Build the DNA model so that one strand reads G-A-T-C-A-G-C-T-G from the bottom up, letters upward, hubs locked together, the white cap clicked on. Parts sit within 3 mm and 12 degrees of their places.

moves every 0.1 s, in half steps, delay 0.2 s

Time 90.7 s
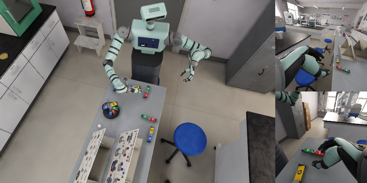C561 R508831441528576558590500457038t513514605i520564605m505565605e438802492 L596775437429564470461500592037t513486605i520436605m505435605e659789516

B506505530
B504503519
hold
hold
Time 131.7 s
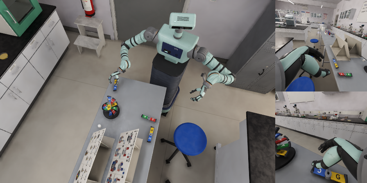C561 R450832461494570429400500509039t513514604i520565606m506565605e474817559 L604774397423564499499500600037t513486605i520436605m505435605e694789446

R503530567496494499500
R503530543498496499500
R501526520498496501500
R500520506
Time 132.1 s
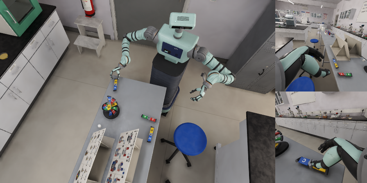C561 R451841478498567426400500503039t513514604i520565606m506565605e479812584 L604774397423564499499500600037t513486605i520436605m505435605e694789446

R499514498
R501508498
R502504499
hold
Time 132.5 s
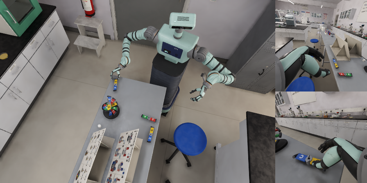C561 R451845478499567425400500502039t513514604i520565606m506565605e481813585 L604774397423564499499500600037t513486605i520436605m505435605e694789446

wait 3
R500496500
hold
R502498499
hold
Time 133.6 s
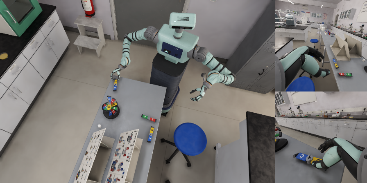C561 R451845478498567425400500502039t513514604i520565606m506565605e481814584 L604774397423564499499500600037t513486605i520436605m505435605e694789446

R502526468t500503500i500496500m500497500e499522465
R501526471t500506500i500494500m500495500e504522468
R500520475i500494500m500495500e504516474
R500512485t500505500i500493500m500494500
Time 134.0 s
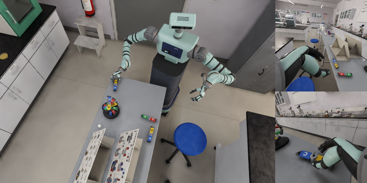C561 R452850472499567425400500502038t513514604i520564606m506564605e481819578 L604774397423564499499500600037t513486605i520436605m505435605e694789445

R501504496t500504500i500493500m500494500
R502500499t499504500i500493500m500494500
Rt499504500i500493500m500494500
Rt500501499i500497499m500499499
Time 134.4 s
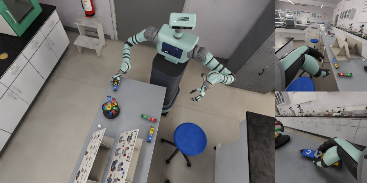C561 R452854468498567425400500502024t513520605i520556606m506558606e482821574 L604774397423564499499500600037t513486605i520436605m505435605e694789446

Rt501506499i499497499m500498499
Rt501511497i499496498m499497498
R501498502t501512497i499495498m499495498
R501496502
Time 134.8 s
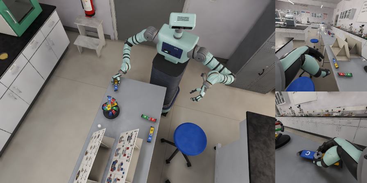C561 R452854467498567425400500502021t513520605i520553606m506555605e482821574 L604774397423564499499500600037t513486605i520436605m505435605e694789446

R501484502t501511497i499493498m500494498
R499468498
R499452488502498499500
R497438474502494499500e467476476
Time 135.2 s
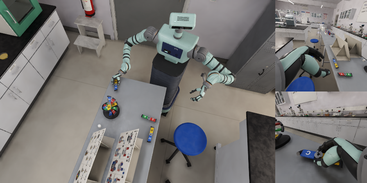C561 R452853467499567425400500502019t513522604i520553605m505555605e482821574 L604774397423564499499500600037t513486605i520436605m505435605e694789446

R495426458504490501500e458468459
R496418447506488500500e457466445
R495414443508486500500e457462439
R495412441508484500500e458458437
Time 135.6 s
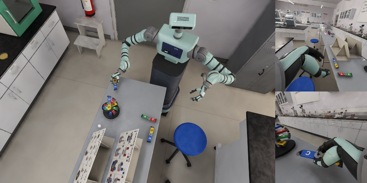C561 R451841462502568427400500498019t513522604i520552605m505554605e476817568 L604774397423564499499500600037t513486605i520436605m505435605e694789446

R497410441506484500500e462454436
R497410443504482501500
R496410445504482501500
R496412445504480501500
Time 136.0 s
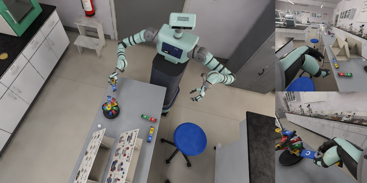C561 R451820447511573432401500485019t513522604i520552605m505554605e465805551 L604774397423564499499500600037t513486605i520436605m505435605e694789446

R497412443502480501500
R497412443498480501500
R495414441498480499500
R490418439498480499500
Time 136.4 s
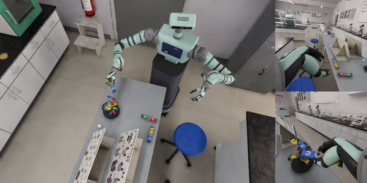C561 R450801434520575437404500470019t513522604i520552605m505554605e461795537 L604774397423564499499500600037t513486605i520436605m505435605e694789446

R482430432496482499500
R477442430496482499500
R470462435496486501500
R469482446496492501500
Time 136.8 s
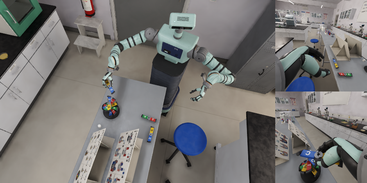C561 R448787421529574439409501458019t513522604i520552605m505554605e462787525 L604774397423564499499500600037t513486605i520436605m505435605e694789446

R473498462496494501500
R479504477498496501500
R486504487
R492504494
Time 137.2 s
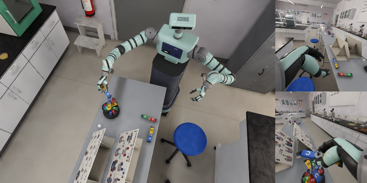C561 R442782408535573441414501449019t513522604i520552605m505554605e466781511 L604774396423564499499500600037t513486605i520436605m505435605e694789446

R496502499498500501500
R496500501
R498498501
hold
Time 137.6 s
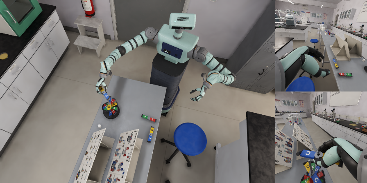C561 R440783406536572441414501449019t513522604i520552605m505554605e467780509 L604774397423564499499500600037t513486605i520436605m505435605e694789446

R501498502
hold
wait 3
R499496504
Rt502511497
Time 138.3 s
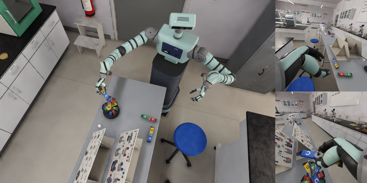C561 R440783406536572441414500449019t513522604i520552605m505554605e467780509 L604774397423564499499500600037t513486605i520436605m505435605e694789446

hold
R501496504
hold
R501498504
R504498501
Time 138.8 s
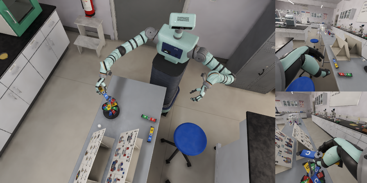C561 R439783406536572441414500449019t513522604i520552605m505554605e467780509 L604774397423564499499500600037t513486605i520436605m505435605e694789446

R513496493500498500500
R520498482498494501500
R527502476496492501500
R525506479498492501500
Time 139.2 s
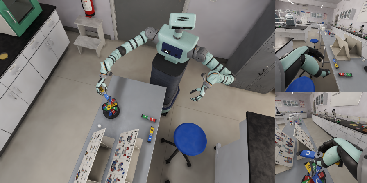C561 R441783404536572441415500448019t513522604i520552605m505554605e468780508 L604774397423564499499500600037t513486605i520436605m505435605e694789446

R519508485498494501500
R511508493498496501500
R504508499
R501506504
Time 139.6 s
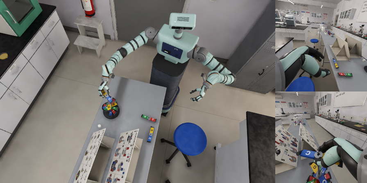C561 R446785399539571442418499443019t513522604i520552605m505554605e470781505 L604774396423564499499500600037t513486605i520436605m505435605e694789446

R501506504
R501506504
R501508504
hold
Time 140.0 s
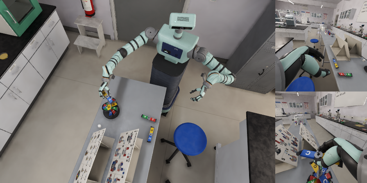C561 R446787399540571442418499443019t513522604i520552605m505554605e470782505 L604774397423564499499500600037t513486605i520436605m505435605e694789446

hold
R499498502
hold
R501496504
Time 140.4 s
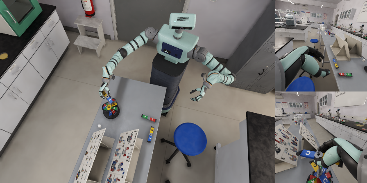C561 R446789399540571442418499443019t513522604i520552605m505554605e470783505 L604774397423564499499500600037t513486605i520436605m505435605e694789446

hold
hold
R501510502
R501524502
R501542504
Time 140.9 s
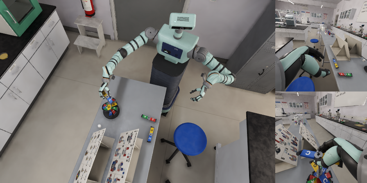C561 R446790399540571442418499443019t513522604i520552605m505554605e470784505 L604774397423564499499500600037t513486605i520436605m505435605e694789446

R501556504
R501560504
R501560504
R501548504
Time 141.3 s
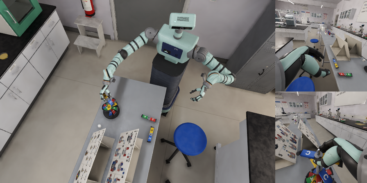C561 R446800399540571442418499443019t513522604i520552605m505554605e471788506 L604774397423564499499500600037t513486605i520436605m505435605e694789446

R501532504
R501518504500508500500
R501506504500514500500
R503500503
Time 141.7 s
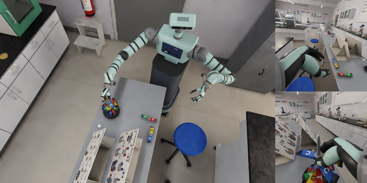C561 R446810399538571441417499445019t513522604i520552605m505554605e473794508 L604774396423564499499500600037t513486605i520436605m505435605e694789446

R501500504500498500500
hold
hold
hold
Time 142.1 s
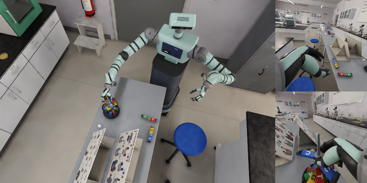C561 R446811399537571440415499447019t513522604i520552605m505554605e473795508 L604774397423564499499500600037t513486605i520436605m505435605e694789446

Rt501505499i499497499m500497499
Rt500499500i500499500m500499500
Ri500501500m500501500
R501496502t500499500i500502500m500502500
Rt500498500i500502500m500502500
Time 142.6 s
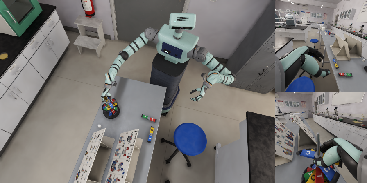C561 R446811399537571440416499447021t513521604i520553606m506555606e473795508 L604774397423564499499500600037t513486605i520436605m505435605e694789446

Rt500497500i500503500m500503500
R501496504t500492500i500510500m500508500
R500492506t500494501 L496500501
R493484514t500496501 L489510499500502500500
R489476522 L478522495501504502500
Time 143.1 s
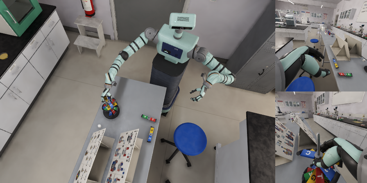C561 R446810399537571440416499447032t513516604i520560606m506561605e473794508 L604774396423564499499500600037t513486605i520436605m505435605e694789446

R485466529 L464538489499508504500
R482460534 L454552483499512504500
R479456539 L445562479500514506500e452564484
R485454545 L438570477500516506500e441572487
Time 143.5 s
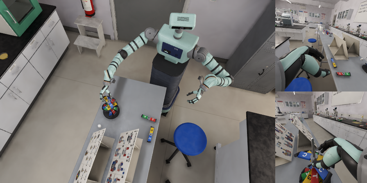C561 R443805404537571440415499447038t513514605i520564606m506564605e470793511 L597781394422563503504500600037t513486605i520436605m505435605e691793444

R503460557 L434574478502518506500e437568490
R518464570498500499500e472500567 L432574479502516506500e435560490
R532468581497500497500 L432574479499516504500e436554492
R540466587 L433572481499514502500e434546493
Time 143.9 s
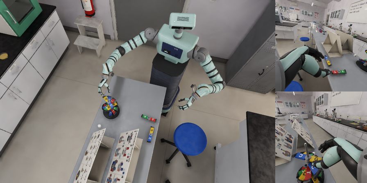C561 R443795417536571439415498447038t513514605i520565606m506564605e464792524 L582800388420559515518499598037t513486605i520436605m505435605e676810441

R542464588499500496500 L433572481500512500500e431540491
R540464589497500497500 L432574479499512498500
R540462587497500497500 L432572479498510499500
R540460587497500495500 L430572479498506499500
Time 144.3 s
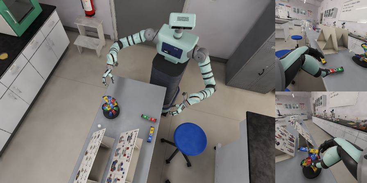C561 R450789433537569438414499448038t513514605i520565606m506564605e460791538 L568814384422558523528500596037t513486605i520436605m505435605e665817439

R538462589 L431572481499504496500
R538464589499498496500e504470586 L433570483498504494500
R542466588497498497500e512474584 L440564485497504495500
R540470582497500497500e516478576 L451556488
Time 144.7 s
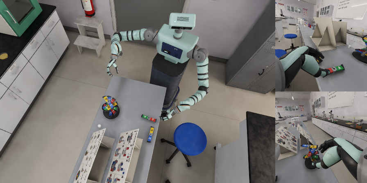C561 R458781452537567435414499449038t513514605i520565606m506564605e458785558 L553831380425560527534500594037t513486605i520436605m505435605e650822438

R535474571499500496500e517488564 L465546495499500498500
R528480559 L477534498499500498500
R520484542 L488524501
R514488529499500498500 L496514501
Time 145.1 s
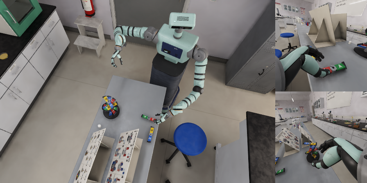C561 R466776469538564434414499450038t513514605i520565606m506564605e462781575 L542842378427562528536500593037t513486605i520436605m505435605e638823437

L499506502
L501502502
hold
hold
